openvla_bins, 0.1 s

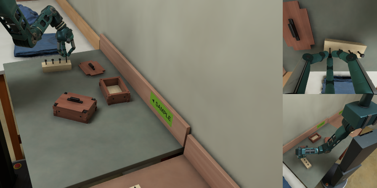R -431 -230 1639, -7 82 57, -100 -9 1, 9, tips 0 -13 152, 12 7 152, -10 6 151. Base. Camera 860, 7 -82 -56

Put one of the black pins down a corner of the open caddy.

134 128 120 128 129 128 0 128 128 128 128 128 128 128 128 128 128 128 128
